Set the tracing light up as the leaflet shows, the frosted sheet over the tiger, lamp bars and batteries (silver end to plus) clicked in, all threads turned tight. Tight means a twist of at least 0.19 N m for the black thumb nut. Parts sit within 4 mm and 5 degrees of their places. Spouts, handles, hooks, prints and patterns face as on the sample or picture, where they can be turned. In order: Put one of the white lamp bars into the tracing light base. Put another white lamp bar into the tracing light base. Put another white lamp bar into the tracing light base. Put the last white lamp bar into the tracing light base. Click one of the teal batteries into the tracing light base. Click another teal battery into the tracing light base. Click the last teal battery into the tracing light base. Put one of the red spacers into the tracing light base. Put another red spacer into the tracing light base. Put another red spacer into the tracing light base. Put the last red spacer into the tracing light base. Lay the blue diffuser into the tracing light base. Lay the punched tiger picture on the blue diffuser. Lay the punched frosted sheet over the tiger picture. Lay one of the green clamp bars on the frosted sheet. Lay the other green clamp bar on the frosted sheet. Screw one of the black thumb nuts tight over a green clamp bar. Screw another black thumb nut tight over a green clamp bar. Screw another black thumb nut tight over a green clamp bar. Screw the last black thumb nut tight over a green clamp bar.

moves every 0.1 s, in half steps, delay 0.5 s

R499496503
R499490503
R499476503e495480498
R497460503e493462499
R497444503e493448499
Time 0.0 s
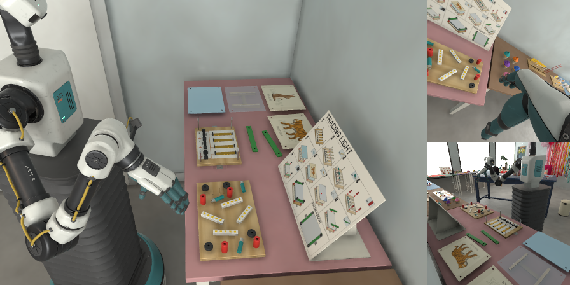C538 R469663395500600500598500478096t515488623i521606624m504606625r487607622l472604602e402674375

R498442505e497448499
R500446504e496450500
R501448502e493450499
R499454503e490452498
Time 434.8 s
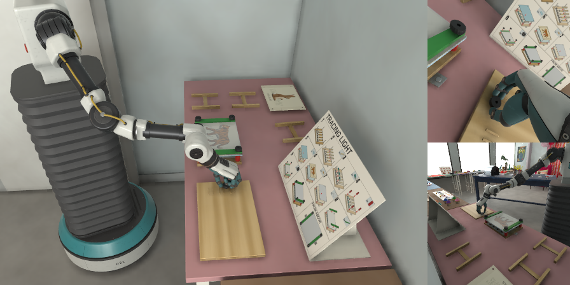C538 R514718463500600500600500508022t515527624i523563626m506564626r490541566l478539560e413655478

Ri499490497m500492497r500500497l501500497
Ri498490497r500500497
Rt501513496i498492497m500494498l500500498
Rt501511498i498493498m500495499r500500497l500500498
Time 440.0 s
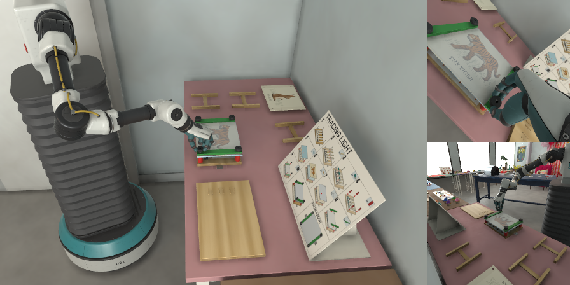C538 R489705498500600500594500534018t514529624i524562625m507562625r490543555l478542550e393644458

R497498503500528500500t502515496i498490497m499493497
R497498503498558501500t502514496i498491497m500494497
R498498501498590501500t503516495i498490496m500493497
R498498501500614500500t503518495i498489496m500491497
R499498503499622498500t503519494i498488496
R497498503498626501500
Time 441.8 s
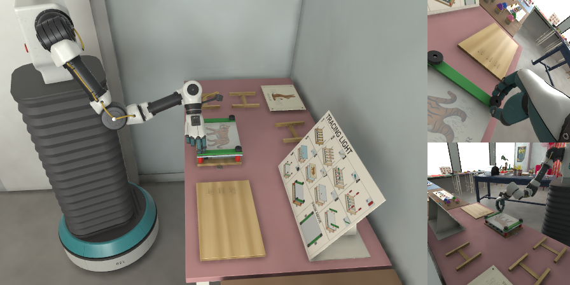C538 R489705498500600499514499401017t515530624i524562625m507562626r490543555l478542550e408675511

R536498487498490501500t497499499i500505500m500508501
R559496521500490500500
R545496546499490498500
R501498545500492500500t509509500
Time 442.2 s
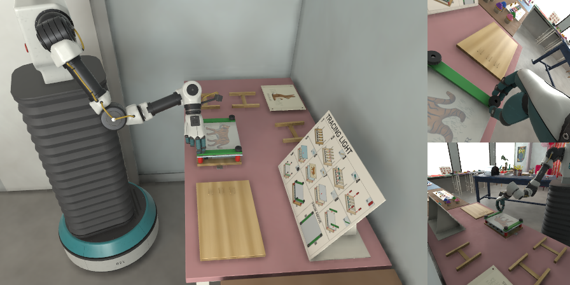C538 R487705497500600500516500401019t518526624i524562625m507559624r490543555l478542550e405675507

R456500529500492500500i500501500m500502500r500498502l501498502
R433496495500490500500t501502501m500501500r500499504l500499503
R434498471500490500500m499494498
R472498458501490502500m499491498r500500503l500500502
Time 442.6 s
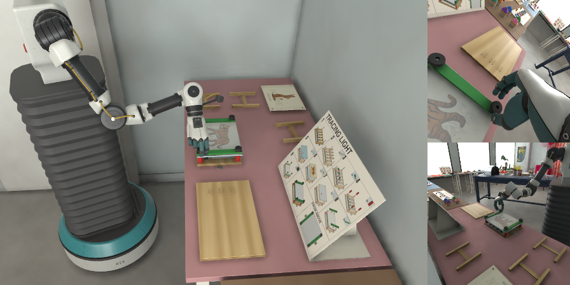C538 R493705498500600500523500403028t513523624i524566625m507566625r490543555l478542550e410674511

R516498461500490500500t499500500i498494499m499498499
R557496487500490500500i499498500r500498503l500500502
R567498520500492500500m500501500r500499504l500500502
R542498550500492500500t505503500
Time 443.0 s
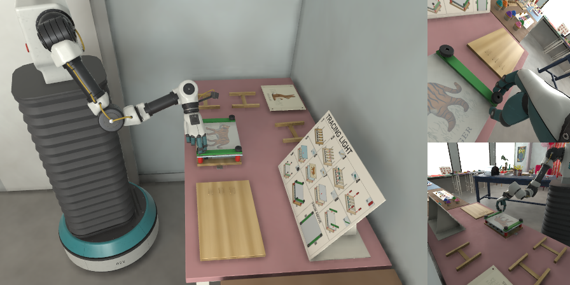C538 R485705499500600499529499404029t516527624i526572626m507569626r490542559l478541553e401677506

R505498554499492498500t512509500i500501500l500500502
R458500530500490500500r500500501l501498503
R435496494500490500500t501501500r500500502
R440498460500490500500m499494499
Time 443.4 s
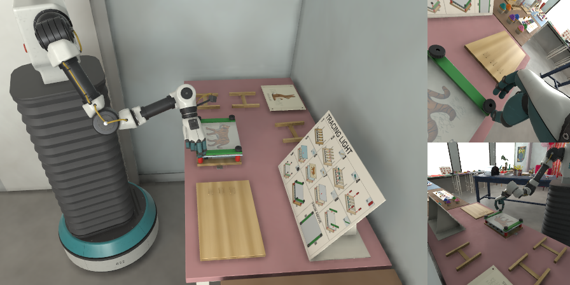C538 R491705495499600500535500406033t505519624i524567625m506567625r490540562l478541555e405675505

R468498448500492500500m499490498
R515498463500492500500t499499500i499493499m500497499
R553496493501490502500i500498500
R560498529501490502500m500501500l500500501
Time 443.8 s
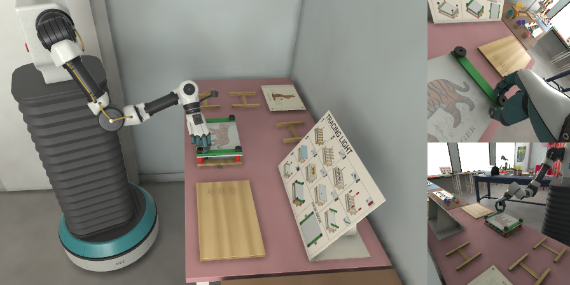C538 R489705501500600499541499409030t516527624i524570626m507575627r490540564l478539558e401677507

R545496551500490500500t504502500
R505496550499492498500t511508500
R463498530499492498500t506507500
R437498494499490498500t501502500
